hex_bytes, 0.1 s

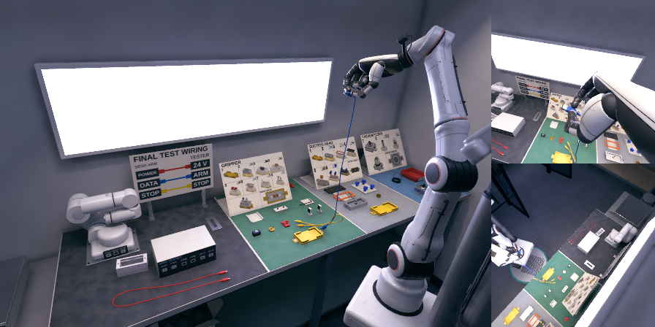R 391 199 1044, -52 85 -4, -37 -18 91, 0, tips 25 51 154, 26 80 157, 9 64 88, -14 61 79, -31 59 72. Base. Camera 921, 1 42 91, 100 -2 0

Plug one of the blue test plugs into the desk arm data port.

83B84876578787E7A7FFF80180D7F38017E67F3800800800800800800800800800800800800
